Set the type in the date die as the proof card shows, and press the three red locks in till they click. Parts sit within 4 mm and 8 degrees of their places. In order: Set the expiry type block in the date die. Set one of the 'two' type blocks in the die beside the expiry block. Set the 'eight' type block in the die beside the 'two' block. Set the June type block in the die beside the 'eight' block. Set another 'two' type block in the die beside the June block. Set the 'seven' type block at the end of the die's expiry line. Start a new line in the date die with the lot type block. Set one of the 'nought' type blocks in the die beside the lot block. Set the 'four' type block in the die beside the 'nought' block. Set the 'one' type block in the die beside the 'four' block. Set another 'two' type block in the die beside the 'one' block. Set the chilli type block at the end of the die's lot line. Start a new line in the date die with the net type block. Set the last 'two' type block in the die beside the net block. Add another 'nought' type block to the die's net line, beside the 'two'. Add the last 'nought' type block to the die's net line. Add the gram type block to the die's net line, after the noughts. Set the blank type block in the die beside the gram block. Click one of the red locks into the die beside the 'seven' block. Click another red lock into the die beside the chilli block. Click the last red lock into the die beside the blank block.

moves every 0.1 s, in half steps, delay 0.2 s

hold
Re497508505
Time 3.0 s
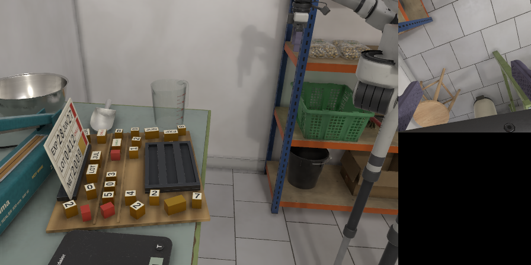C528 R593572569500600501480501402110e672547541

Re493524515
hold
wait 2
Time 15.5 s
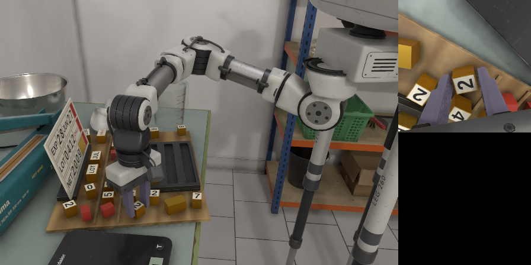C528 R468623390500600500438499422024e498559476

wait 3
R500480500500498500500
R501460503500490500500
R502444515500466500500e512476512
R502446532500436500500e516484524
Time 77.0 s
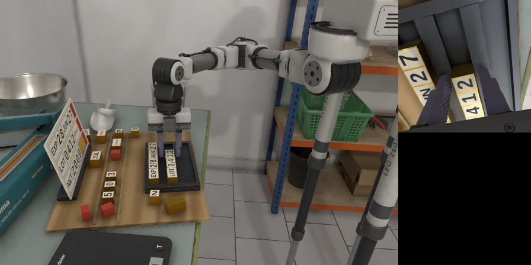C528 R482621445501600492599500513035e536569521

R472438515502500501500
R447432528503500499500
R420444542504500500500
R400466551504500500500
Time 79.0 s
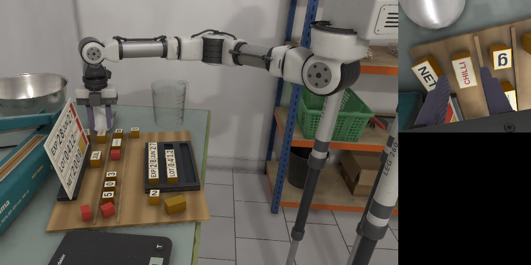C528 R427615474500600500599500513038e513560503

R502536497500498500500
R501530498500498500476
R500520500
R500512500e502500501
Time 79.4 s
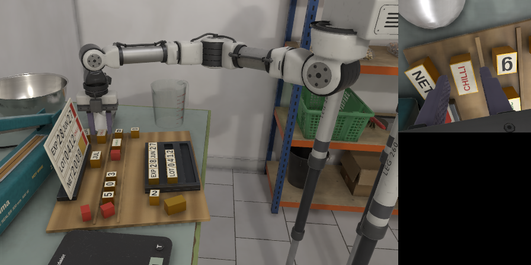C528 R427621473500600500599500514038e513564503

hold
hold
hold
hold
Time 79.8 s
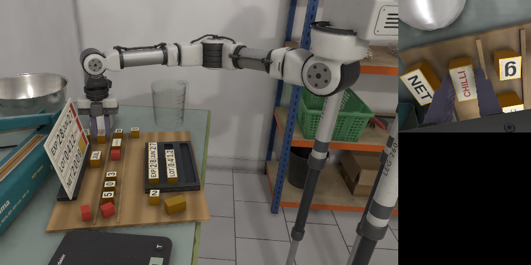C528 R427623473500600500599500515024e513564503

hold
R500480500
R506458499
R527444491
R551446482
R578464473500502500500e547484546
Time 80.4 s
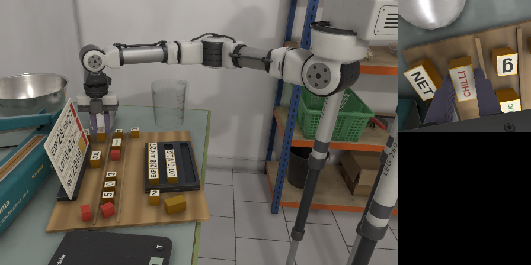C528 R428618473500600500599500515024e514561505

R596482466e552490549
R609496461e558500547
R611502461e554508543
R610496460e551504536
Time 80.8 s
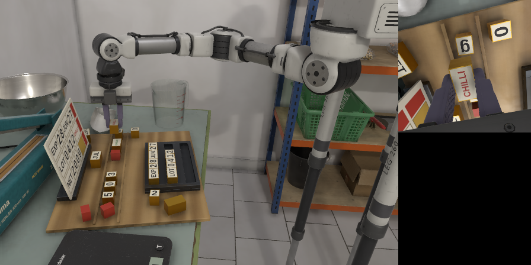C528 R444612467499600500599501514024e524559514

R611504461e550510533
R607498460e546502528
R602506464e538504521
R579506471
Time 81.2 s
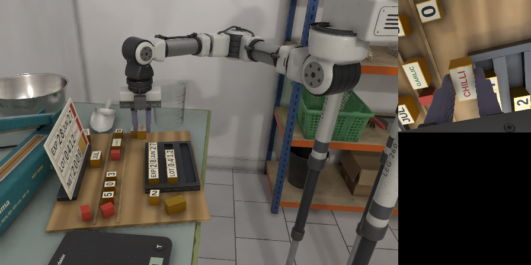C528 R466611459499600500599501514024e534560521

R552508480
R525504490
R509502496
hold
